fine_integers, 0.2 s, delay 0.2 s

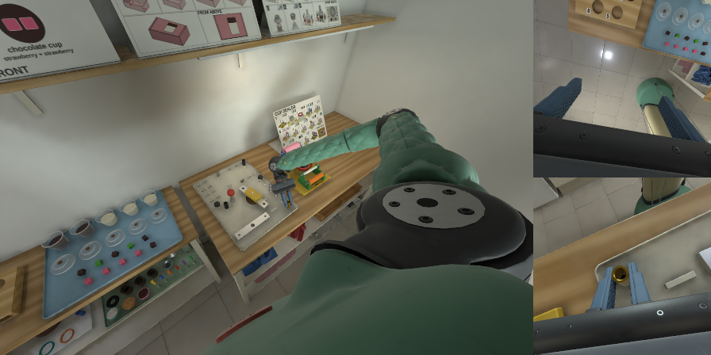R 491 -477 37, -66 14 -74, 21 98 0, 19. L 625 635 594, 0 0 -100, 0 -100 0, 110. Base. Head -38 47. Camera 124 -48 830, 54 -42 -73, -61 -79 0
49105,-47709,3660,-2505,-23969,-946,1890,62517,63507,59356,31403,-13,-22,11000,0,0,0,-6560,8185

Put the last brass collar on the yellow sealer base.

49772,-48499,8039,-1767,-24025,-659,29,62512,63462,59375,31409,-12,-18,11000,8,-5,-3,-6543,8182
